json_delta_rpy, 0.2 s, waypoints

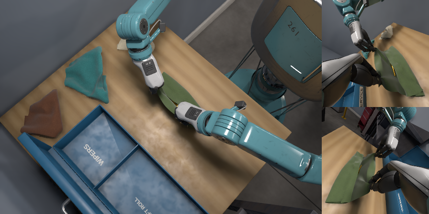R 544 -167 963, 0 -1 -100, 20 98 -1, 0, tips 15 43 125, 24 53 126, 4 43 124. L 524 -17 963, 0 1 -100, -39 92 1, 0, tips 13 -40 125, 17 -51 125, 4 -44 124. Base. Camera 713 104 1773, -17 -24 -96, -82 57 1

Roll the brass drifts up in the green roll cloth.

{"right": {"position": {"x": -13.4, "y": -1.7, "z": 3.0}, "rotation": {"roll": 0.0, "pitch": 0.2, "yaw": 0.0}, "thumb": {"thumb_x": 2.3, "thumb_y": 19.2, "thumb_z": -7.9}, "index": {"index_x": -4.0, "index_y": -15.5, "index_z": -6.3}, "middle": {"middle_x": 0.6, "middle_y": -2.7, "middle_z": -1.6}}, "left": {"position": {"x": -12.8, "y": -0.9, "z": 3.0}, "rotation": {"roll": 0.0, "pitch": 0.1, "yaw": 0.0}, "thumb": {"thumb_x": 3.9, "thumb_y": -22.5, "thumb_z": -8.7}, "index": {"index_x": 2.1, "index_y": 14.8, "index_z": -5.6}, "middle": {"middle_x": 0.7, "middle_y": 4.1, "middle_z": -2.3}}, "base": {"forward": -0.1, "left": -0.1, "turn_left": 0.0}}
